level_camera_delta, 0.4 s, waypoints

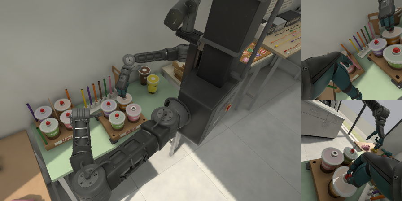R -114 980 928, 0 100 -6, -37 -5 -93, 5, tips 15 35 124, 24 57 126, 6 53 125, -10 43 56. L -296 929 657, 0 100 0, 48 0 -88, 89, tips 14 5 124, 24 -98 126, 6 -99 125, -10 -40 66. Base. Camera 1151, 4 74 67, 100 -6 0

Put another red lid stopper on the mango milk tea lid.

R500501500500500500517t500492500i500509499m500513500r500498504 L500500500t500500500m500500500r500499499 B500500500
